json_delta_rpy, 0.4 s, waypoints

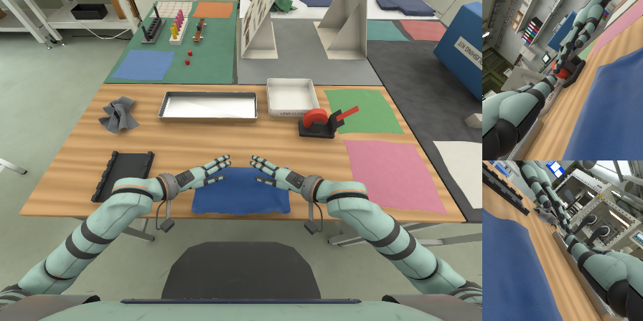R 344 -87 870, 26 30 -92, 60 69 40, 26, tips 50 85 63, 22 121 82, 4 127 88. L 347 91 869, 25 -32 -91, -57 71 -40, 24, tips 46 -88 62, 23 -120 81, 4 -129 85. Base. Head 0 52. Camera 132 0 1349, 51 0 -86, 0 -100 0

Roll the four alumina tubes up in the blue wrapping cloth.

{"right": {"position": {"x": -2.0, "y": 0.9, "z": -11.1}, "grip": 0.31, "thumb": {"thumb_x": -2.6, "thumb_y": 1.5, "thumb_z": -0.2}, "index": {"index_x": 0.0, "index_y": 1.2, "index_z": -1.2}, "middle": {"middle_x": 0.0, "middle_y": 1.5, "middle_z": -1.8}}, "left": {"position": {"x": -1.1, "y": -1.0, "z": -11.1}, "rotation": {"roll": 0.2, "pitch": 0.1, "yaw": 0.0}, "grip": 0.31, "thumb": {"thumb_x": -0.1, "thumb_y": -0.1, "thumb_z": -0.1}, "index": {"index_x": 0.2, "index_y": 0.0, "index_z": 0.9}, "middle": {"middle_x": 0.0, "middle_y": 0.0, "middle_z": -0.1}}, "base": {"forward": 0.7, "left": 0.5, "turn_left": 0.0}, "head": {"pan": 0.2, "tilt": -0.6}}
